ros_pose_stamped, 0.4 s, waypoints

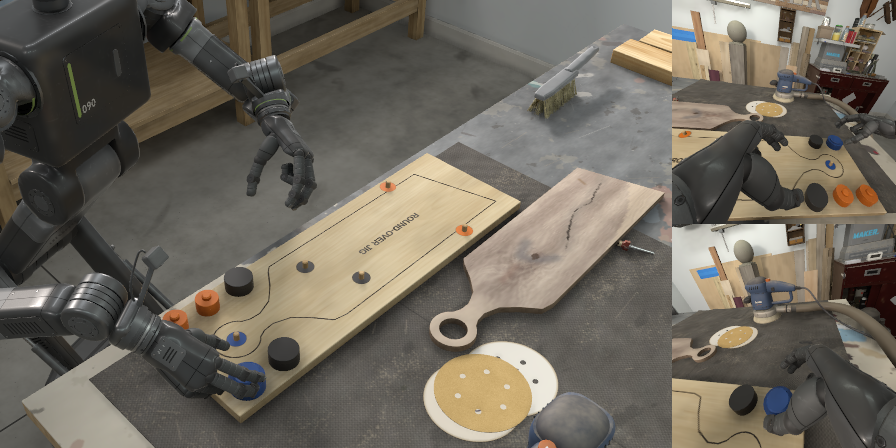R 574 -344 88, 31 64 -71, 90 -43 1, 72, tips 15 3 125, 24 90 126, 6 90 125, -10 40 66, -22 39 59. L 473 -61 169, 1 -72 -69, -99 6 -8, 66, tips 15 -6 125, 24 -87 125, 6 -88 125, -10 -40 66, -22 -39 60. Base. Camera 1036 -950 977, -34 69 -64, 89 45 0
right_pose: {position: {x: 0.5739, y: -0.3440, z: 0.0885}, orientation: {x: -0.779, y: -0.496, z: -0.325, w: 0.203}}
right_gripper: {position: 0.0717}
right_thumb: {thumb_x: 0.0152, thumb_y: 0.0035, thumb_z: 0.1246}
right_index: {index_x: 0.0236, index_y: 0.0901, index_z: 0.1256}
right_middle: {middle_x: 0.0064, middle_y: 0.0903, middle_z: 0.1253}
right_ring: {ring_x: -0.0097, ring_y: 0.0398, ring_z: 0.0659}
right_little: {little_x: -0.0217, little_y: 0.0393, little_z: 0.0594}
left_pose: {position: {x: 0.4726, y: -0.0615, z: 0.1686}, orientation: {x: 0.618, y: -0.681, z: 0.295, w: 0.259}}
left_gripper: {position: 0.0662}
left_thumb: {thumb_x: 0.0153, thumb_y: -0.0060, thumb_z: 0.1245}
left_index: {index_x: 0.0236, index_y: -0.0869, index_z: 0.1254}
left_middle: {middle_x: 0.0061, middle_y: -0.0875, middle_z: 0.1253}
left_ring: {ring_x: -0.0098, ring_y: -0.0398, ring_z: 0.0658}
left_little: {little_x: -0.0216, little_y: -0.0394, little_z: 0.0596}
base: {forward: 0.0000, left: 0.0000, turn_left: 0.000}

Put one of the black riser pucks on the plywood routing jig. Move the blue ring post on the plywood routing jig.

right_pose: {position: {x: 0.5739, y: -0.3443, z: 0.0885}, orientation: {x: -0.779, y: -0.496, z: -0.325, w: 0.204}}
right_gripper: {position: 0.0716}
right_thumb: {thumb_x: 0.0153, thumb_y: 0.0032, thumb_z: 0.1245}
right_middle: {middle_x: 0.0062, middle_y: 0.0904, middle_z: 0.1253}
right_ring: {ring_x: -0.0098, ring_y: 0.0398, ring_z: 0.0666}
right_little: {little_x: -0.0215, little_y: 0.0393, little_z: 0.0594}
left_pose: {position: {x: 0.4563, y: -0.1406, z: 0.0884}, orientation: {x: 0.625, y: -0.682, z: 0.263, w: 0.276}}
left_gripper: {position: 0.0663}
left_thumb: {thumb_x: 0.0153, thumb_y: -0.0057, thumb_z: 0.1245}
left_index: {index_x: 0.0236, index_y: -0.0871, index_z: 0.1254}
left_middle: {middle_x: 0.0059, middle_y: -0.0871, middle_z: 0.1253}
left_ring: {ring_x: -0.0098, ring_y: -0.0401, ring_z: 0.0659}
left_little: {little_x: -0.0214, little_y: -0.0395, little_z: 0.0596}
